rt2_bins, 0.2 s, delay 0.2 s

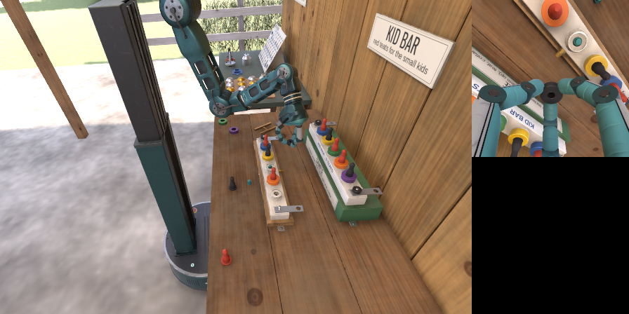R 416 -184 192, 0 1 -100, -24 97 1, 21, tips 0 -18 152, 16 10 152, -17 10 152. Base. Camera 155 -908 747, 5 77 -64, 99 -11 -5

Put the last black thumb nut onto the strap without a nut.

0 113 92 128 128 128 128 244 128 128 128 128 128 128 128 128 128 128 128 128
